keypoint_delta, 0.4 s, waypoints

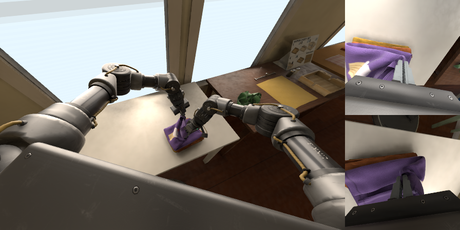R 89 687 327, -39 91 -16, -72 -41 -57, 5. L 72 640 465, 27 96 9, 84 -28 47, 3. Base. Head 14 54. Camera 787, 0 81 58, 100 0 0

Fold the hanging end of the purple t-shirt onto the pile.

R522521512473487483482486489 L514523505506498505499501501 B500500500
